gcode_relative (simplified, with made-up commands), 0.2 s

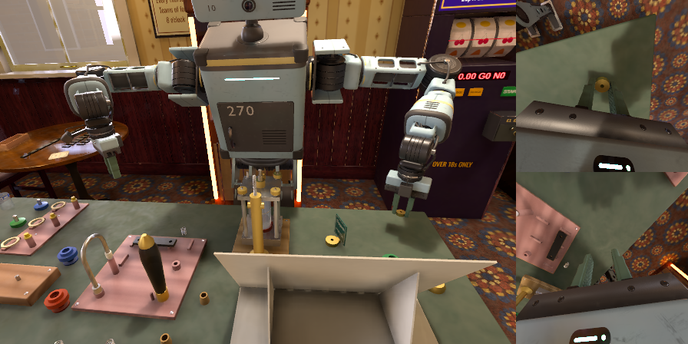R 346 -418 961, 0 0 -100, -65 -76 0, 34. L 302 465 817, 0 0 -100, 45 89 0, 24. Base. Camera 1042 137 1346, -87 -13 -47, -12 99 -5

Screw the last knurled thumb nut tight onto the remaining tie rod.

T2 G91 G1 X17.2 Y-36.8 Z23.9 A0.0 B0.1 C5.7 S1.3
